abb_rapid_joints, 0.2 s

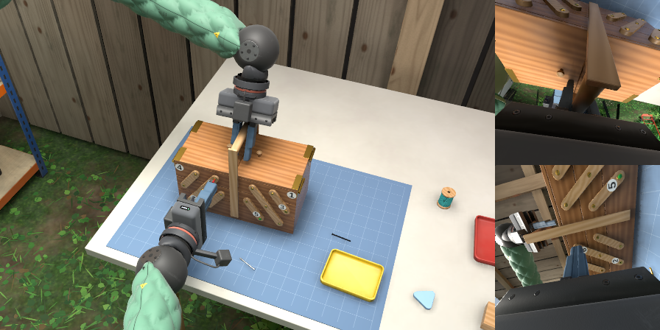R joints 83 41 -100 114 -31 -22 23, 794 65 124, 58 81 -4, -2 -4 -100, 0. L joints 112 30 -119 80 -42 74 -88, 871 110 165, -24 -36 -90, 83 -55 0, 16. Torso joints 545. Camera 690 -604 880, 18 68 -71, 97 -26 0
T_ROB_R: MoveAbsJ [83.4,40.6,-99.6,114.0,-31.5,-21.9,22.8], vmax, fine, tool0;
T_ROB_R: g_MoveTo 0.0;
T_ROB_L: MoveAbsJ [112.4,30.4,-119.3,80.3,-41.7,74.0,-88.2], vmax, fine, tool0;
T_ROB_L: g_MoveTo 15.5;
Set_torso [545.1];

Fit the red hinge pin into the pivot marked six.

T_ROB_R: MoveAbsJ [83.6,40.0,-99.6,113.5,-31.1,-22.0,22.7], vmax, fine, tool0;
T_ROB_L: MoveAbsJ [112.0,30.5,-119.2,80.0,-41.2,74.2,-88.5], vmax, fine, tool0;
T_ROB_L: g_MoveTo 0.0;
